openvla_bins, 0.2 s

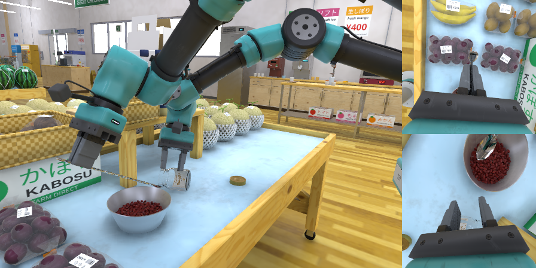R -83 92 789, -13 97 -18, -95 -18 -25, 39. L -224 49 514, -35 92 -16, -78 -19 59, 3. Camera 403, 4 -97 -25

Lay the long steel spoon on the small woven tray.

140 124 133 144 52 136 214 128 128 128 128 128 128 2
